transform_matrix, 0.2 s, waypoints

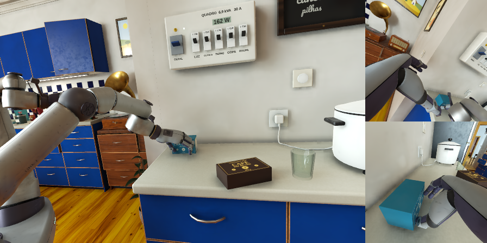R 681 80 33, 44 33 -83, 75 -65 14, 65, tips 16 10 137, 26 92 138, 6 93 138, -16 93 134. L 322 229 289, 86 -39 -34, -45 -88 -14, 106, tips 17 12 136, 28 -115 137, 6 -116 138, -18 -116 134. Camera 341 -732 336, 39 90 -20, 90 -42 -10
right matrix: 0.495 0.748 0.443 0.681 0.685 -0.649 0.331 0.080 0.535 0.139 -0.833 0.033; gripper: 0.065; thumb: 0.016 0.010 0.137; index: 0.026 0.092 0.138; middle: 0.006 0.093 0.138; ring: -0.016 0.093 0.134
left matrix: 0.243 -0.453 0.858 0.322 -0.270 -0.881 -0.389 0.229 0.932 -0.137 -0.337 0.289; gripper: 0.106; thumb: 0.017 0.012 0.136; index: 0.028 -0.115 0.137; middle: 0.006 -0.116 0.138; ring: -0.018 -0.116 0.134

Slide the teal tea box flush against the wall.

right matrix: 0.491 0.732 0.472 0.701 0.665 -0.665 0.340 0.110 0.563 0.147 -0.813 0.033; thumb: 0.017 0.010 0.137; ring: -0.015 0.093 0.134
left matrix: 0.243 -0.454 0.857 0.322 -0.270 -0.880 -0.390 0.229 0.932 -0.136 -0.336 0.289
